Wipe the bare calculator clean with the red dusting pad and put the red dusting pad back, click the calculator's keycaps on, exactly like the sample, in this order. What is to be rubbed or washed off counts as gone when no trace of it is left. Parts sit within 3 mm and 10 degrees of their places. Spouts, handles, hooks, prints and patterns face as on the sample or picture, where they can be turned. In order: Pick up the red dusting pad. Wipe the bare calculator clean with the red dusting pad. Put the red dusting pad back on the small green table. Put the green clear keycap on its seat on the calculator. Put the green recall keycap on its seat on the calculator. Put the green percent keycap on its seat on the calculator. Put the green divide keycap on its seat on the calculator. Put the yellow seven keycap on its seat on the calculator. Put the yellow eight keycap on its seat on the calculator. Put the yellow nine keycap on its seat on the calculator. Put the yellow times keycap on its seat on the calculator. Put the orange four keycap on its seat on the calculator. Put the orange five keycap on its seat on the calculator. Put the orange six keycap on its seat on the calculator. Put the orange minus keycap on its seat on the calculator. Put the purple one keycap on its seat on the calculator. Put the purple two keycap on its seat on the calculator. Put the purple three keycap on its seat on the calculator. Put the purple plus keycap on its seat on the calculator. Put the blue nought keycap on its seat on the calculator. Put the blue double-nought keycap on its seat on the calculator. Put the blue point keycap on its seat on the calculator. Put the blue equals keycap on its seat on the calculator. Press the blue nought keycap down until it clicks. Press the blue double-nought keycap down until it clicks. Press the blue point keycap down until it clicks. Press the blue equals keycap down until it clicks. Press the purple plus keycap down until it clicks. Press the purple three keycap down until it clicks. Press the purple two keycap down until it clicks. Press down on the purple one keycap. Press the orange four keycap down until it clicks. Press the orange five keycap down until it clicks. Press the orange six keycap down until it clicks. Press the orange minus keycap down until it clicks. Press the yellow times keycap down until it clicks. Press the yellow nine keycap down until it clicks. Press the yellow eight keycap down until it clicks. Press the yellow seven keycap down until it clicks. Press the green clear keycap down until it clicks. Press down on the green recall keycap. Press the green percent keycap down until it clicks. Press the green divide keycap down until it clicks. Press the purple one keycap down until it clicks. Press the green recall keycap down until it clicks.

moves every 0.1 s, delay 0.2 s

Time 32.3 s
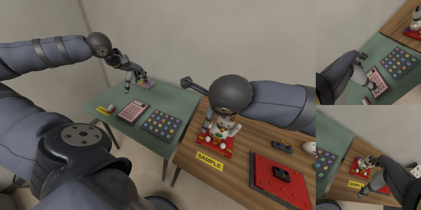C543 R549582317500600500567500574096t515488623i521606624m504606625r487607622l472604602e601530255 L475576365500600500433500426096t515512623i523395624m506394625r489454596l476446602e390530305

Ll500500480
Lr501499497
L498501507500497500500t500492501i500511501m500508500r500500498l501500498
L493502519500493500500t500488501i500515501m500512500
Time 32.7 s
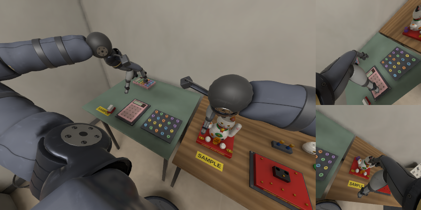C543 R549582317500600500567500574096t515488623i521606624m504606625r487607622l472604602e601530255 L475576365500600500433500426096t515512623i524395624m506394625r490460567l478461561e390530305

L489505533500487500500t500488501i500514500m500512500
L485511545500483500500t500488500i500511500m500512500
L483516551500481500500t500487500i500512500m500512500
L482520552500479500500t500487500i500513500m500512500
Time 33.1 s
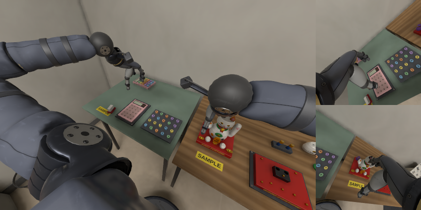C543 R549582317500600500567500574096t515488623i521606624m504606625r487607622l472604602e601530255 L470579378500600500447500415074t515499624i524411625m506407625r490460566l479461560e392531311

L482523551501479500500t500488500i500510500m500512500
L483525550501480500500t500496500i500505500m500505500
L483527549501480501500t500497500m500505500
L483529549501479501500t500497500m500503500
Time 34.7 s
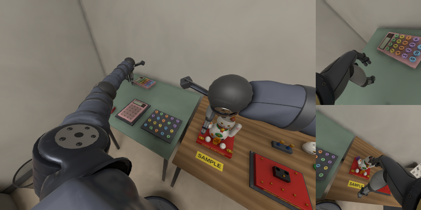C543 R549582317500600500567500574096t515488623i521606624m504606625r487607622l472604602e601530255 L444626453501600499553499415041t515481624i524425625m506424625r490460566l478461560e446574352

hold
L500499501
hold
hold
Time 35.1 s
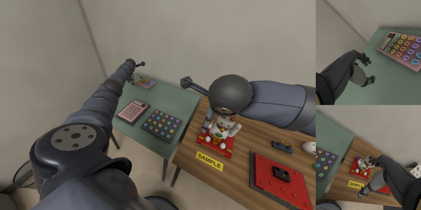C543 R549582317500600500567500574096t515488623i521606624m504606625r487607622l472604602e601530255 L444628454500600500554500416041t515481624i524425625m506424625r490460566l478461560e450573353

L496500494500508500500
L492500486500516500500
L488499479500523500500e438507478
L487499474500528499500
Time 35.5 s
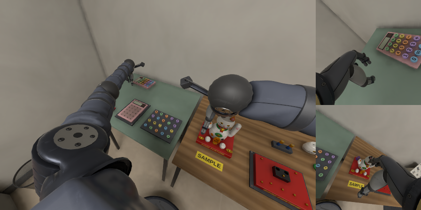C543 R549583317500600500567500574096t515488623i521606624m504606625r487607622l472604602e600530255 L442628451500600500544500410041t515481624i524425625m506424625r490460566l478461560e439577349

L487499471500531499500
L488498471500531499500
L488498471499531499500
L487498472499531499500
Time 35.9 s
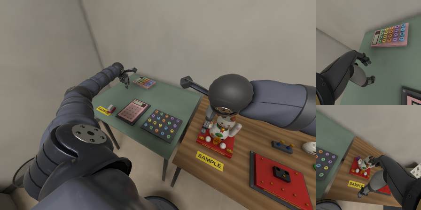C543 R549582317500600500567500574096t515488623i521606624m504606625r487607622l472604602e601530255 L437628440500600501501501400041t515481624i524425625m506424625r490460566l478461560e415572338

L488498474500529499500
L489498476500527499500
L490499476500526500500
L488499476500527500500
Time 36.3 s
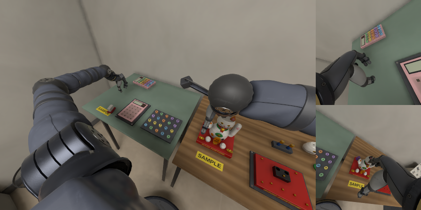C543 R549582317500600500567500574096t515488623i521606624m504606625r487607622l472604602e601530255 L432627428500600500459500409041t515481624i524425625m506424625r490460566l478461560e405557332

L487499475500528499500
L487499474500529499500
L486500473500530499500
L486501473500531499500
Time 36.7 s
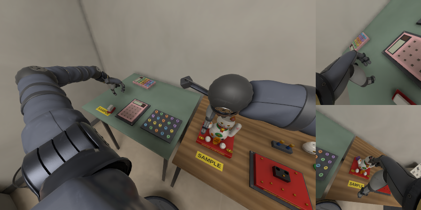C543 R549582317500600500567500574096t515488623i521606624m504606625r487607622l472604602e601530255 L426627417500600500425500434041t515481624i524425625m506424625r490460566l478461560e403548331

L487502473500531500500
L488503472499531500500
L487505472499531500500
L487507472499530501500
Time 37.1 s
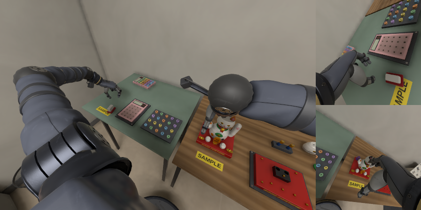C543 R549582317500600500567500574096t515488623i521606624m504606625r487607622l472604602e601530255 L421628405501600501403501475041t515481624i524425625m506424625r490460566l478461560e403550331

L488509475499529501500
L491511480499526500500
L494511486499519500500
L497509493500510501500
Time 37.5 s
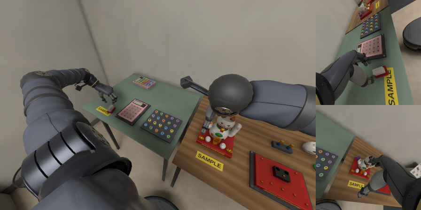C543 R549582317500600500567500574096t515488623i521606624m504606625r487607622l472604602e601530255 L416632395501600500402501518041t515481624i524425625m506424625r490460566l478461560e404556332

L499506497500504501500
hold
hold
L501509501500497500500t500497500i500502500m500503500
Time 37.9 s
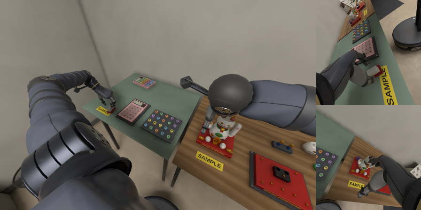C543 R549582317500600500567500574096t515488623i521606624m504606625r487607622l472604602e601530255 L415635393500600500404500528041t515481624i524425625m506424625r490460566l478461560e404559332

L502518502500495500500t500496500i500504500m500504500
L502520502
L500515501t500496500i500504500m500504500
L500509500i500503500m500504500
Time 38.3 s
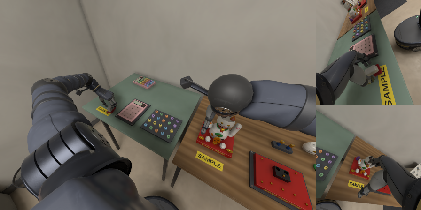C543 R549582317500600500567500574096t515488623i521606624m504606625r487607622l472604602e601530255 L415641393500600500403500523035t515478624i524428625m506428625r490460566l478461560e406563332

L500504500t500497500i500503500m500504500
Lt500497500i500503500m500504500
Lt500497500i500503500m500504500
Lt500497500i500503500m500504500
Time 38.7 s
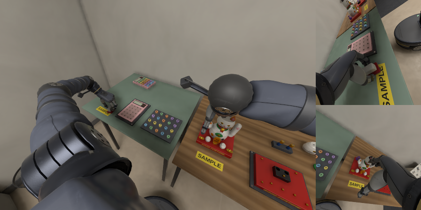C543 R549582317500600500567500574096t515488623i521606624m504606625r487607622l472604602e601530255 L415643394500600500403500523028t515475624i524432625m506432625r490460566l478461560e406566333

L500499499t500497500i500503500m500504500
L500494499t500497500i500503500m500504500
L501488499t500497500i500503500m500504500
L505483499500503499500t500501500i500503500m500499500
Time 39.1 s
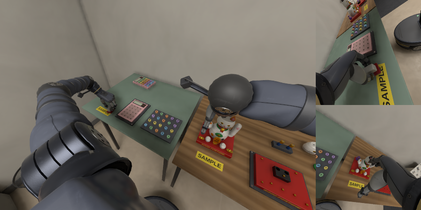C543 R549582317500600500567500574096t515488623i521606624m504606625r487607622l472604602e601530255 L415642393500600500403500523021t515472624i524435625m506437625r490460566l478461560e406564333

L512483496500507500500i500504500
L526486492500510500500i500502500
L538492487500511500500t501489497i499502499m500505498r500500499l501500499
L541499486500511500500t502479494i499505498m500510497r500500497l501500497
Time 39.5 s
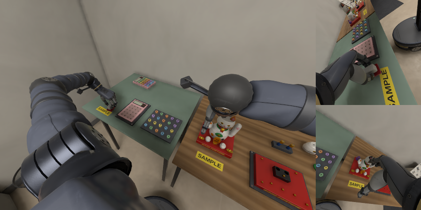C543 R549582317500600500567500574096t515488623i521606624m504606625r487607622l472604602e601530255 L421636392500600500405500532021t515474624i524439625m506436625r490460566l478461560e404558332

L538504488500510500500t502474491i498510496m500513495
L527507492500509499500t501477492i498512496r500500497
L519510494499508498500t502475492i499510497r500500497l501500497
L515514495498506498500i499508497
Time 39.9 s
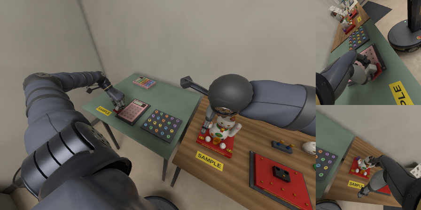C543 R549582317500600500567500574096t515488623i521606624m504606625r487607622l472604602e601530255 L435635388498600502411498546018t516473624i523441624m507440625r490460563l479461557e404556332

R503501501 L513517496r500500497
R504501502 L512517497t501470491r500500497l500500498
Ll500500498
Lr500499497l500500498
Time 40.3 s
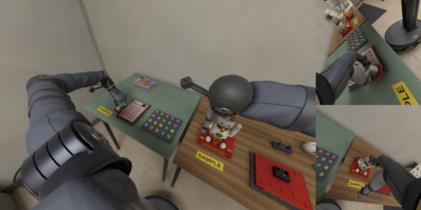C543 R550582317500600500567500574096t515488623i521606624m504606625r487607622l472604602e601530256 L437635388497600503414496550019t518477624i523443623m507443624r490460560l479461555e405557333

Ll500499498
hold
L506512499r500499499
R501502504 L502507500l500499499
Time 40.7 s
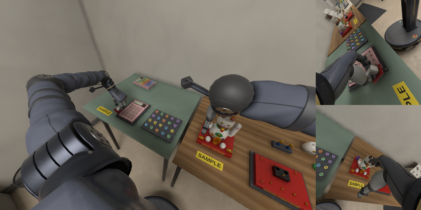C543 R550582317500600500567500574096t515488623i521606624m504606625r487607622l472604602e602530256 L437635388496600503414496550019t518477624i523443623m507443623r490459557l479460552e405557333

L499501501r500499499
L497497502498499496500r499499499l500499499
L495495503499497497500t499472491i499508497m499509495r499499499
R500499499 L490494504499494498500i499510496m499511494r499499499l500499500
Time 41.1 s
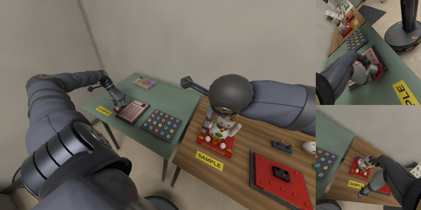C543 R549582317500600500567500574096t515488623i521606624m504606625r487607622l472604602e601530255 L435634388499600501414499551018t519473624i523440624m507440625r490458556l478459551e405557332

L482495505500491499500
L476498507500489499500
L473500507500488500500
L475501507500488500500
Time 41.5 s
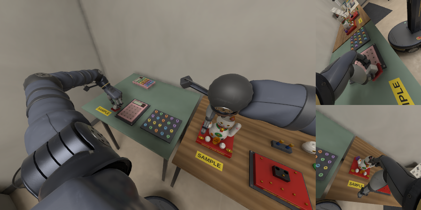C543 R549582317500600500567500574096t515488623i521606624m504606625r487607622l472604602e601530255 L428632390500600500408500539018t518473624i523440624m507440624r489457556l478458551e404555332

L480500506500490500500
L485501504500492500500
R501500499 L490501503
L495502501
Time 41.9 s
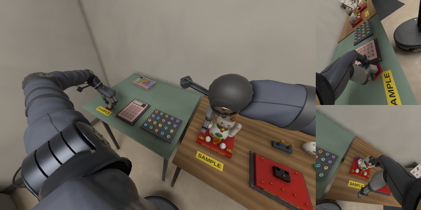C543 R549582317500600500567500574096t515488623i521606624m504606625r487607622l472604602e601530255 L419633393501600500403501525018t518473624i523440624m507440624r489457556l478458551e404555331

L498501500
L499500500500499501500
Lt501474492m499511496
L500500499500500500500
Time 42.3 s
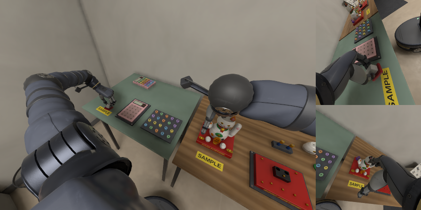C543 R549582317500600500567500574096t515488623i521606624m504606625r487607622l472604602e601530255 L417633393500600500403500523018t518473624i523440624m507440624r489457556l478458551e404556331

hold
hold
L500501499503499497500
L499502499506499495500
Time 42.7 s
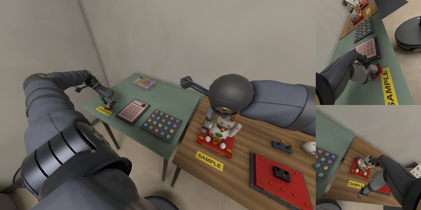C543 R549582317500600500567500574096t515488623i521606624m504606625r487607622l472604602e601530255 L417633393500600500403500523018t518473625i523440624m506440624r489457556l478458551e404556331

L498501499506499496500
Re500499500 L499501499505499497500e496495496
L499501499504499497500
L499501500504499497500
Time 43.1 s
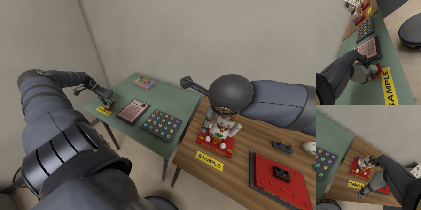C543 R549582317500600500567500574096t515488623i521606624m504606625r487607622l472604602e601530255 L417634393506599508402504522018t518473625i523440624m506440624r489457556l478458551e402552330

L498501499503499498500
L499501499503499497500
L499502499504499497500
L499502499505499497500e492505491
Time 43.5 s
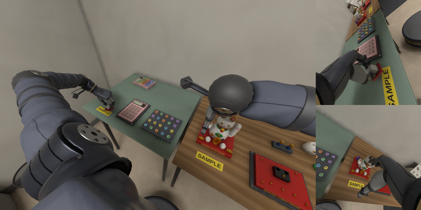C543 R549582317500600500567500574096t515488623i521606624m504606625r487607622l472604602e601530255 L416635393510599513402507520018t518473625i523440624m506440624r489457556l478458551e400552328

L499502498504499497500
L499502498504499496500
L499502499505499496500
L498504499507498495500
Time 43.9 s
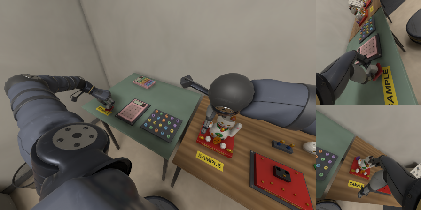C543 R549582317500600500567500574096t515488623i521606624m504606625r487607622l472604602e601530255 L416635393515597520403511519018t518473625i523440624m506440624r489457556l478458551e397554324

L497505498509497493500
L498505497510497492500
L499505498510497492500
L500505499507498494500
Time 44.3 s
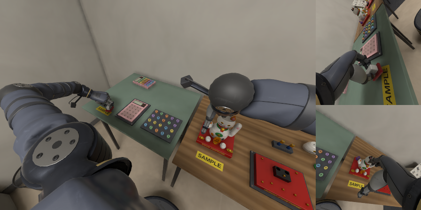C543 R549582317500600500567500574096t515488623i521606624m504606625r487607622l472604602e601530255 L415637392523591533403518518018t518473625i523440624m506440624r489457556l478458551e393560317

L500505499
L500504500501500500500e500508497
L500504500e500509498
hold
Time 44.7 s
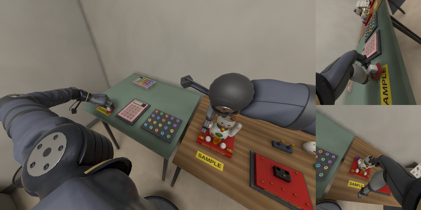C543 R549582317500600500567500574096t515488623i521606624m504606625r487607622l472604602e601530255 L415640392527588539404522517018t518473625i523440624m506440624r489457556l478458551e391565313

hold
hold
hold
Lt501481495i499507498m499508497
R500500500 Lt500494499i500502499m500502499e500502499
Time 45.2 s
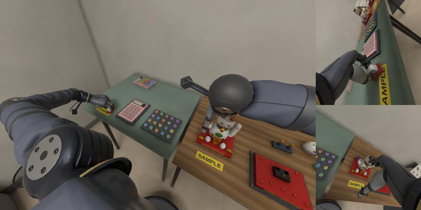C543 R549582317500600500567500574096t515488623i521606624m504606625r487607622l472604602e601530255 L415641392527588540404522517017t518473625i523440624m506440624r489457556l478458551e391567313

L500499500t500501500i500499500m500499500e499506497
L500498500499500500500t500502500i500498500m500498500e500505498
L501498501495500503500t500503499i500497500m500497500e502500502
L502499502491499506500t500503499i500495500m500495500r500500501
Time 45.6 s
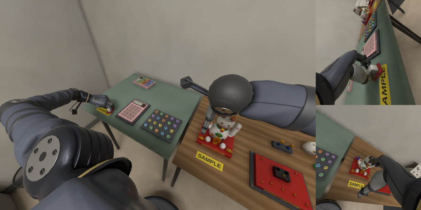C543 R549582317500600500567500574096t515488623i521606624m504606625r487607622l472604602e601530255 L415640392527588539404522517022t519475625i523439624m506439624r489457556l478458551e391568312

L502499503490498507500t498506500i500490501m500490501r501503503l500500503
L501499502489498507500t497504500m500491501r500502506l501502505
L501500502489499507500t497502500i500494501m500493501r500502505l501502506
L501500502489499507500i500497500m500497500l501501503
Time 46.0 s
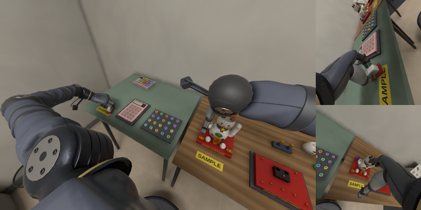C543 R549582317500600500567500574096t515488623i521606624m504606625r487607622l472604602e601530255 L415640393518595526402515512035t517480625i523430625m506430625r490460559l478459553e393565317

L501499503489498507500r500500502l500500502
L501500503489498508500i500499500r500500502l500500502
L501500503490499508500
L501502502490499507500r500500502
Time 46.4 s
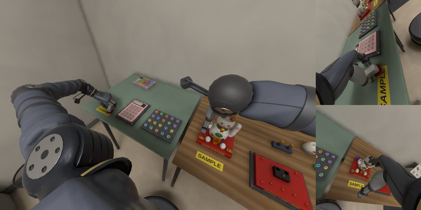C543 R549582317500600500567500574096t515488623i521606624m504606625r487607622l472604602e601530255 L415641393507599509401506508038t515480625i524427625m506427625r490460563l478460557e399560325

L501504501r500500502
L500505500l501501501
L499504500500500500500
L500501500r500500501
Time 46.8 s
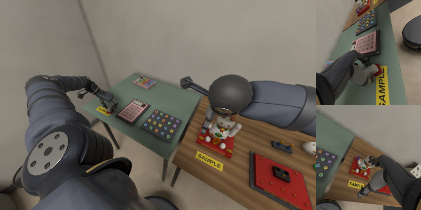C543 R549583317500600500567500574096t515488623i521606624m504606625r487607622l472604602e601530255 L415642393500600500400500507038t515480625i524427625m506427625r490460565l478460559e404557332

hold
hold
L500501499t500495500i500504500m500504500
L499502499500501500500t500494500m500505500
L499501499i500504500m500505500
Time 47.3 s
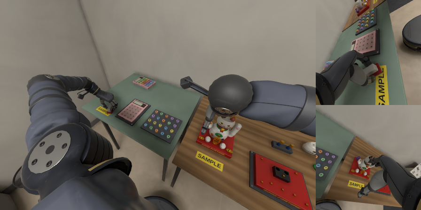C543 R549582317500600500567500574096t515488623i521606624m504606625r487607622l472604602e601530255 L415643394500600500400500507038t515480625i524427625m506427625r490460566l479461560e405557332

L500500500500501500500t499495500i500504500m500505500
Lt499495500i500504500m500505500
Lt500495500i500504500m500505500
Lt500495500i500504500m500505500
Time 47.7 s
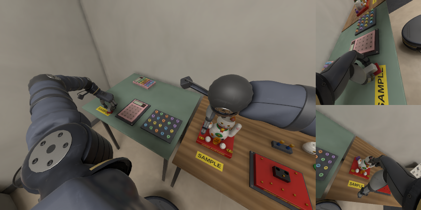C543 R549582317500600500567500574096t515488623i521606624m504606625r487607622l472604602e601530255 L415643393500600500400500508026t515474625i524432625m506433625r490460566l479461560e406557333

Lt500498500i500504500m500505500
Lt500501500i500505500m500500499
L500499499t500493498i500502499m500503498
L500494499t502482495i499505498m499507497r500499498l500500498
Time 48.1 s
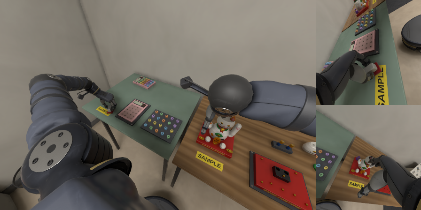C543 R549582317500600500567500574096t515488623i521606624m504606625r487607622l472604602e601530255 L415643394500600500400500508019t515471625i524436625m506437626r490460566l479461560e406557333

L500488500500501500500t503473491i498508497m499511496r500500497
L503483499500503500500t503473490i498511496m499512495l501500497
L509481497500507500500i498512496m500513494r500500497
L523483493500512500500i499513496r500500497l501499497e493499494
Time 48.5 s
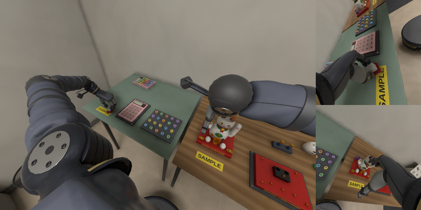C543 R549582317500600500567500574096t515488623i521606624m504606625r487607622l472604602e601530255 L415640393500600500400500510017t515468624i523436625m506437625r490460564l479461558e403558330

L537487489500516500500e496498497
L544494486500518500500r500500497l500500498
L543499487500518500500i498512496l500500498
L531504491500516500500
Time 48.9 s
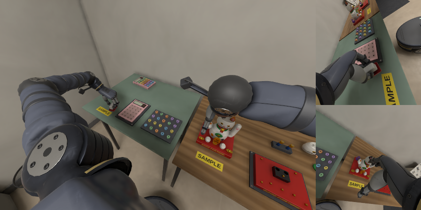C543 R549583317500600500567500574096t515488623i521606624m504606625r487607622l472604602e601530255 L427634390500600500404500529016t515468624i524437625m507437625r490460561l479460555e401558328

L518508495499514500500r500499497l500499498
L508507497499508499500
hold
Lr500499499l500499499
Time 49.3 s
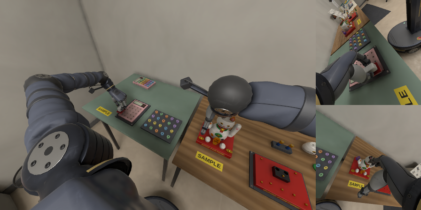C543 R549583317500600500567500574096t515488623i521606624m504606625r487607622l472604602e601530255 L439636386500600500414500550016t515468624i524437625m507437625r490460558l479460553e405556333

hold
hold
Lr499499499
L501502501
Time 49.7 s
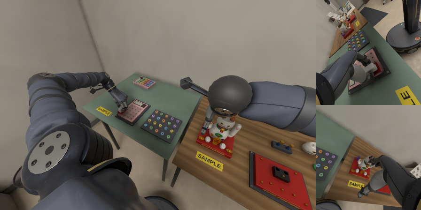C543 R549583317500600500567500574096t515488623i521606624m504606625r487607622l472604602e601530255 L439636386501600500414501551016t515468624i524437625m507437625r490459557l478459551e405556333

L500506501
L500508500
L500507499
L500504500
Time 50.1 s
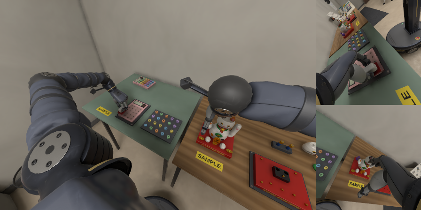C543 R549583317500600500567500574096t515488623i521606624m504606625r487607622l472604602e601530255 L439638387501600500414501550016t515468624i524437625m507437625r490458556l478458551e407556334

L500502500
hold
hold
L520503488
